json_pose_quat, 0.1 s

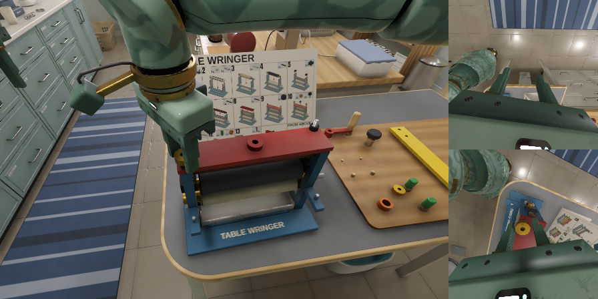R 402 101 248, 1 0 -100, 66 75 0, 36. L 496 464 286, 0 1 -100, 100 5 0, 54. Base. Head 7 45. Camera 179 10 499, 70 8 -71, 12 -99 0
{"right": {"position": [0.402, 0.101, 0.248], "rotation": [0.004, 0.351, 0.936, 0.000], "gripper": 0.036}, "left": {"position": [0.496, 0.464, 0.286], "rotation": [0.005, -0.689, -0.725, -0.001], "gripper": 0.054}, "base": [0.000, 0.000, 0.000], "head": [0.117, 0.791]}

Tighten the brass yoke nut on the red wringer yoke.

{"right": {"position": [0.402, 0.101, 0.249], "rotation": [0.003, 0.337, 0.941, 0.001]}, "head": [0.118, 0.791]}
